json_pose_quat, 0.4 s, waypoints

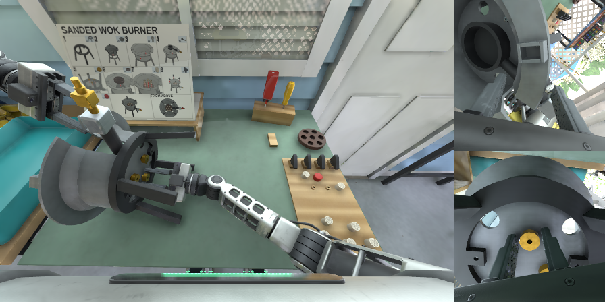R 335 241 84, 9 99 14, -94 13 -32, 32. L 398 331 265, -28 -84 -46, 34 -53 77, 63. Base. Head 0 52. Camera 115 0 496, 62 0 -79, 0 -100 0
{"right": {"position": [0.335, 0.241, 0.084], "rotation": [0.632, -0.515, 0.406, 0.413], "gripper": 0.032}, "left": {"position": [0.398, 0.331, 0.265], "rotation": [0.475, 0.850, 0.083, -0.209], "gripper": 0.063}, "base": [0.000, 0.000, 0.000], "head": [0.000, 0.908]}

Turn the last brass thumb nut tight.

{"right": {"rotation": [0.749, -0.641, 0.138, 0.091]}, "head": [0.002, 0.906]}
